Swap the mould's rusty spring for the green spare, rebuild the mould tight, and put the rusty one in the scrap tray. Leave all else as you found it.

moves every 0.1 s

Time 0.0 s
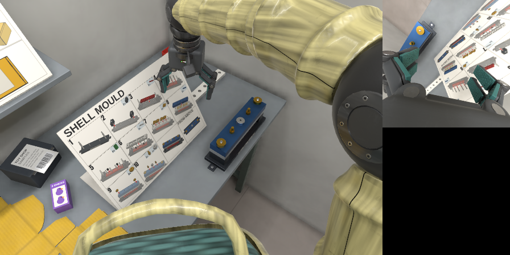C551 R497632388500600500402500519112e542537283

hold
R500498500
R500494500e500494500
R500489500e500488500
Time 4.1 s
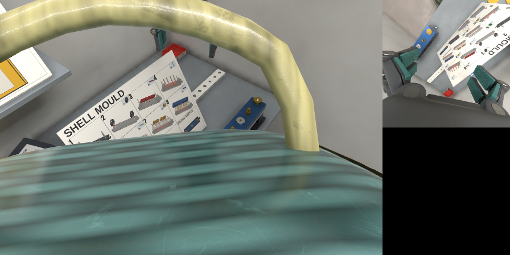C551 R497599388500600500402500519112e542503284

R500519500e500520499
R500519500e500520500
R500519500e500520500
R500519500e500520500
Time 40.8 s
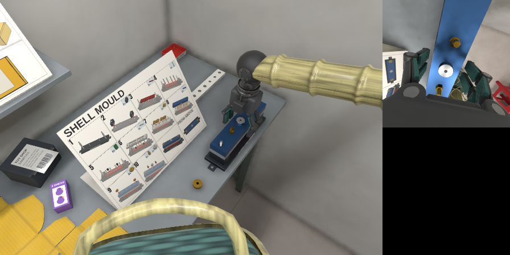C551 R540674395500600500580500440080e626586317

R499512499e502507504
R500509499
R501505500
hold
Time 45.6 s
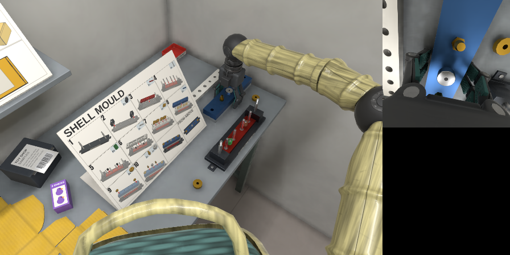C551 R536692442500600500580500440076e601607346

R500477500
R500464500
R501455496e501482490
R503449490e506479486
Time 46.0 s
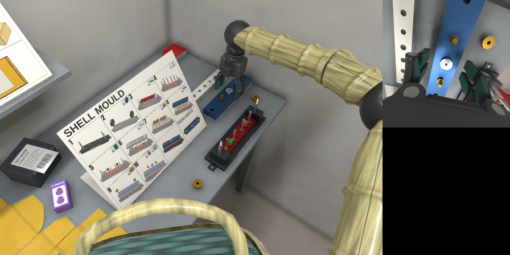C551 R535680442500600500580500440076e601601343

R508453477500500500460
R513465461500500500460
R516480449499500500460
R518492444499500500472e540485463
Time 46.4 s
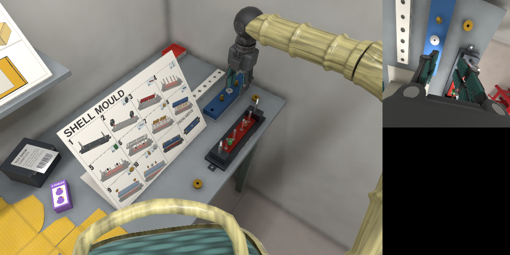C551 R541662426500600501580501440035e612589330

R517502447
R516509454
R510512467
R505512483
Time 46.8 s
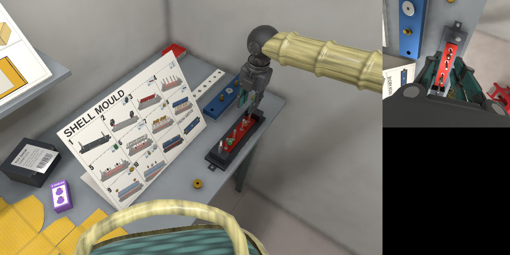C551 R547664406500600501580501440030e625586317

R502509494
R500506498
R500503498
R500502499
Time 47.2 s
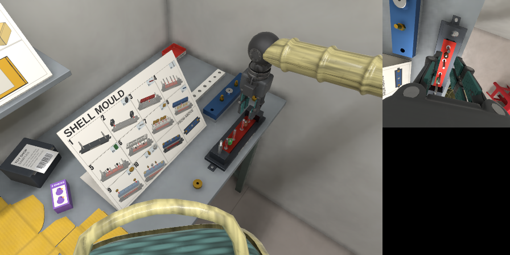C551 R548667405500600500580500440030e626586317

hold
hold
hold
R499506501e502505503
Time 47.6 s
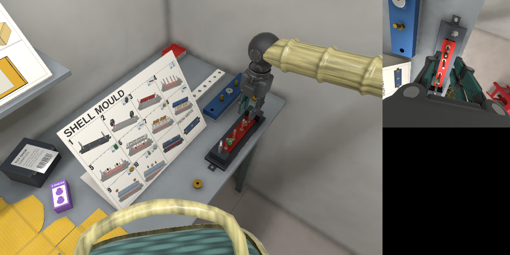C551 R548667405500600500580500440030e626586317

R499514502
R499522502
R499525500
R500524499
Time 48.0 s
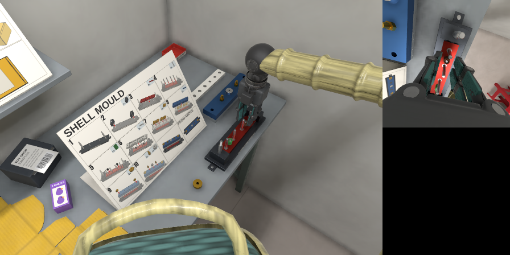C551 R547676405500600500580500440030e626590319

R500520500
R500514500e503508504
R500510500
hold
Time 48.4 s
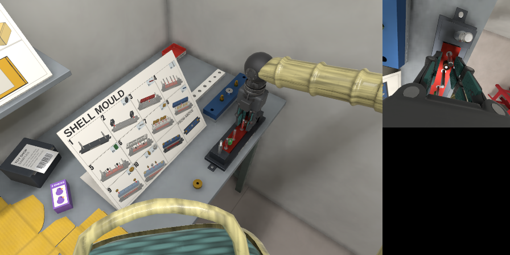C551 R548683405500600500580500440030e627593321

hold
R499499499500500500479
hold
R500500500
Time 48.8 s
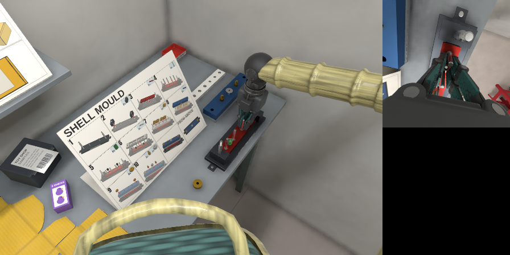C551 R548683405499600500580500440012e627593321

hold
hold
hold
R499494500
R499486500
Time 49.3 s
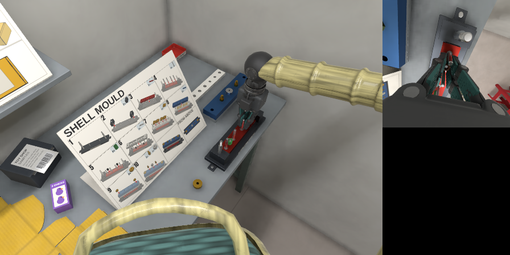C551 R548682405499600500580500440011e627592321

R500479500
R500475500
R500473500
R498472499e499492494
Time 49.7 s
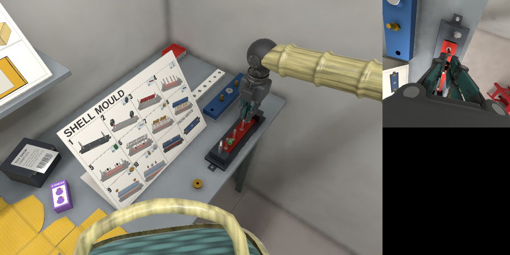C551 R548671405499600500580500440011e626588318

R493470493e499490492
R486470484e497485489
R475475470e495482488
R466484460e493482488
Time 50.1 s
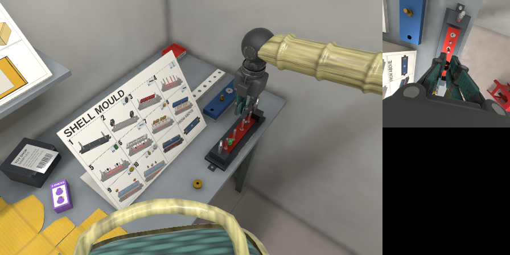C551 R539659395500600500580500440011e625582314

R462493456e491483490
R462498455e489484493
R462499455e488484494
R461500454e486484495
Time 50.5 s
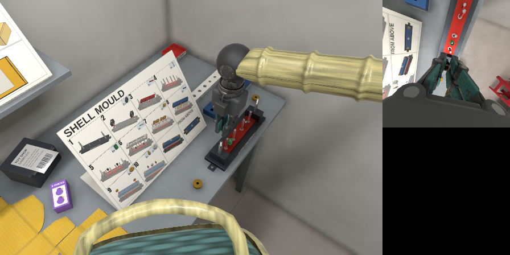C551 R525658378500600500580500440011e620574310

R461500454e483484496
R461500454e482484496
R461499454e479483497
R461501455e477484498
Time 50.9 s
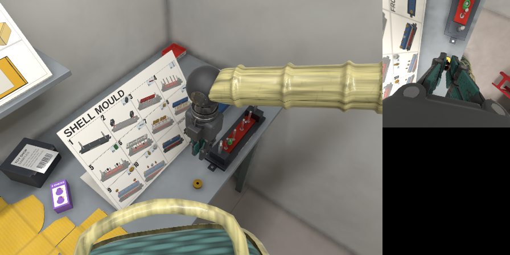C551 R506658355500600501580500440011e612566308

R462507456e474485500
R464516457e472488504
R470530464
R476542473
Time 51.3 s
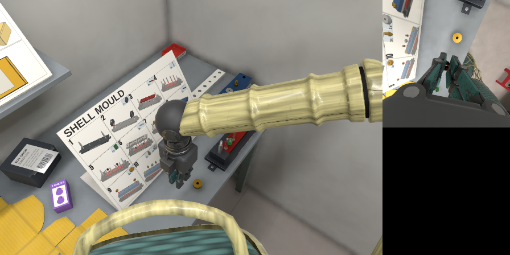C551 R491668338500600500580500440011e599560309

R485548483
R493546492e480509520
R498537497e487510518
R500526499
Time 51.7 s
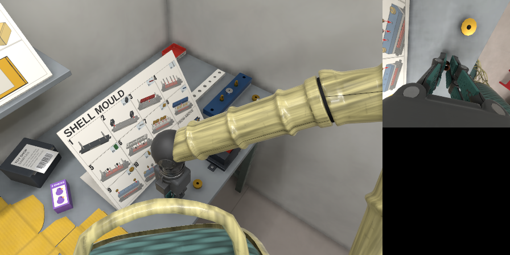C551 R489686335500600500580500440011e589563317

R500517499
R499511499
R500506500
hold
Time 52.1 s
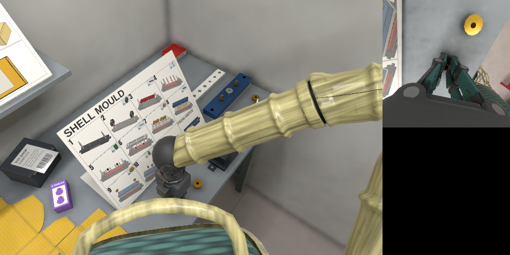C551 R489690335500600500580500440011e586564320

hold
R499499500500500500515
hold
R500500500
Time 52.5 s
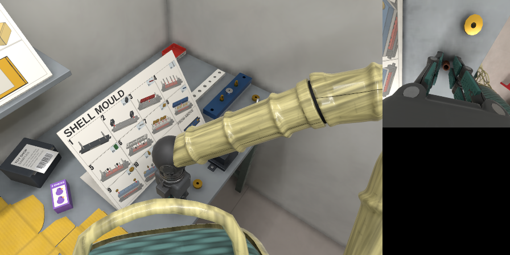C551 R488690335500600500580500440027e586564320

hold
R500499500
R500492500
R499484499
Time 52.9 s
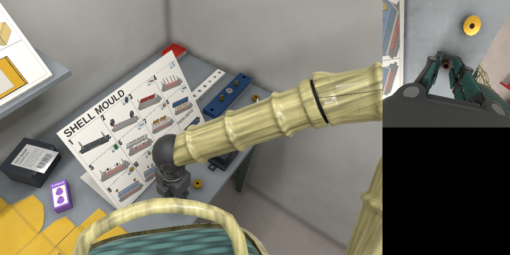C551 R489689335500600500580500440027e587563319

R497475496500503500500
R494471491500509500510
R485476477500526500500e483473472
R477485464500542500500e461462462
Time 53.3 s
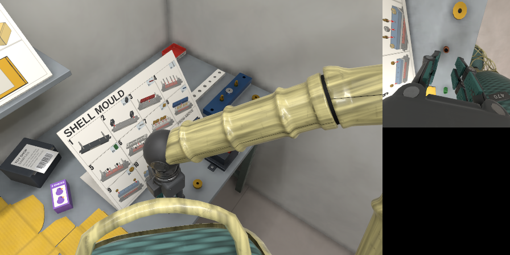C551 R484677328499600500560501420037e585556310

R471493457500550499500e446457452
R470497455499552500500e439460445
R473501457499548500500e442468446
R476504461499542500500e448477452
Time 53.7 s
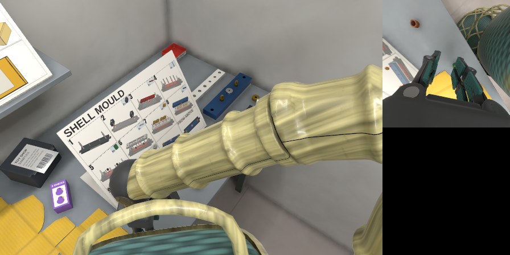C551 R472676309500600501489501401037e559538287

R483506473499528500500e467489472
R491505486499512501500e488498495
R497504495499503501500e500502508
R499503497e503504512
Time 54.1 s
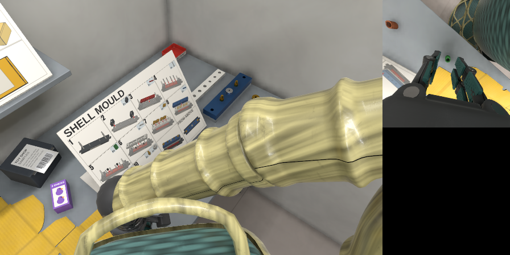C551 R468678303500600501471501404037e550536280

R498502498500501500500e505504511
R499501499e505504510
Re504503507
hold
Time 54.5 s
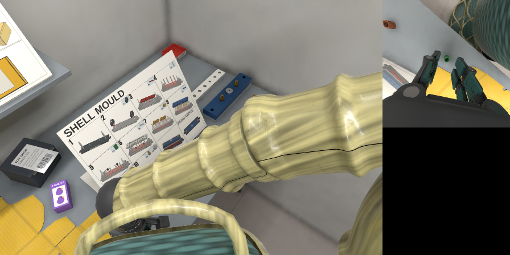C551 R468679302500600501470501404037e552537284

hold
R499507499e499504511
R499515499e496508519
R499520500e489507516
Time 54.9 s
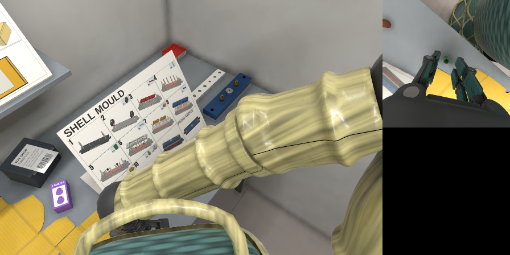C551 R467682302500600501470501405037e551539288

R500520499e484504509
R500516499e486502504
R500512500e490502502
R500506500e495501501
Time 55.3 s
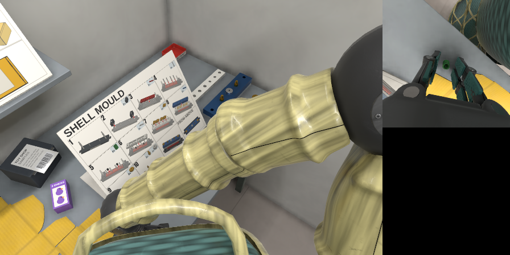C551 R467690302500600501470501404037e545541291

Re499500500
hold
R500500500500500500473
hold
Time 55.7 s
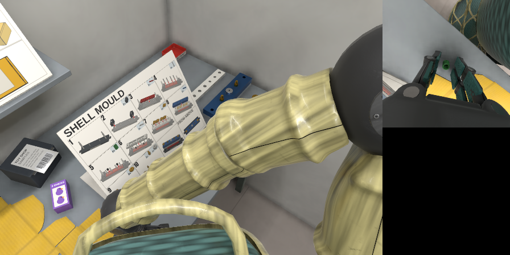C551 R467690302500600501470501404034e545541291

hold
hold
hold
hold
R500493500
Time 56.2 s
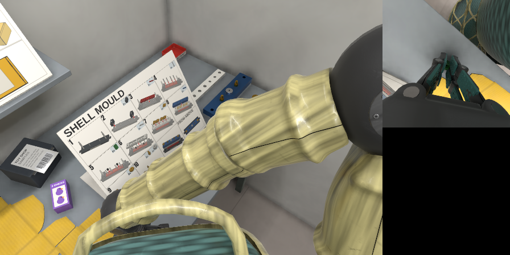C551 R467690302500600501470501404011e545541291

R500483500
R501468501500499500500
R503456504500497500500
R508450511500494500500
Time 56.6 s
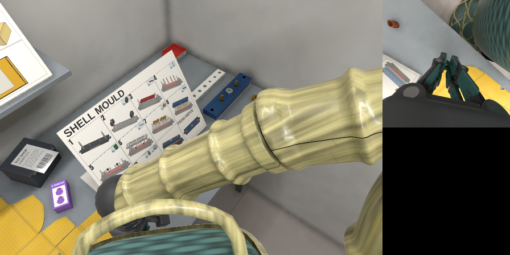C551 R468674303500600501473501404011e557539288

R515450519499490500500
R523460530499487500500
R530474540500485500500
R534487545500484499500e549523523
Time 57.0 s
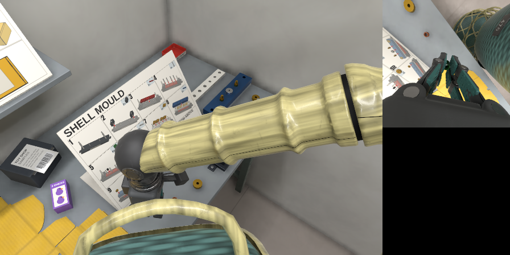C551 R479659317499600500494500400011e581544292

R536496547500483499500e545527525
R536500548501483499500e542527522
R536501547501484499500
R536500547501484500500
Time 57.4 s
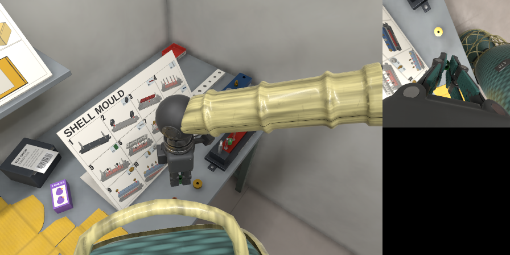C551 R495658338499600500519500402011e600556301

R537501548501483500500
R537501548501484499500e532528515
R536501548501484499500
R536501548501483499500
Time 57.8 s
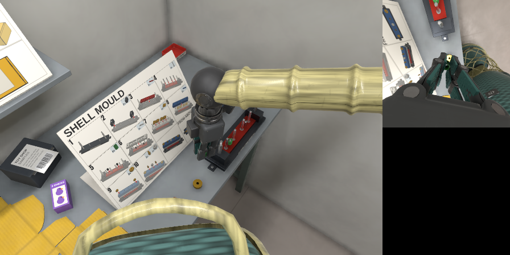C551 R511658359499600500542500409011e615568308

R537501548501484499500e523526510
R536501548501484499500e521527511
R537501548500484500500
R537501547500484500500
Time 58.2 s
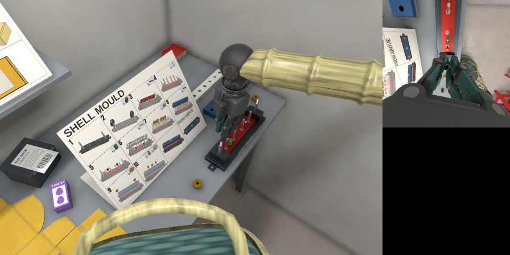C551 R528658380498600499563500422011e625580312

R536502547501484499500e512522510
R536505547501485499500e510522511
R535509546501487499500e508521511
R529515538501491499500e505519511
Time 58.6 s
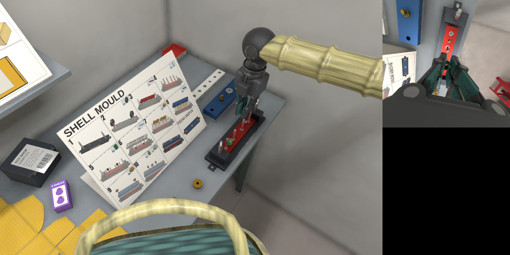C551 R542660397499600499577500436011e630590317

R520520528501495500500
R511518516
R504512506501499499500
R500506502
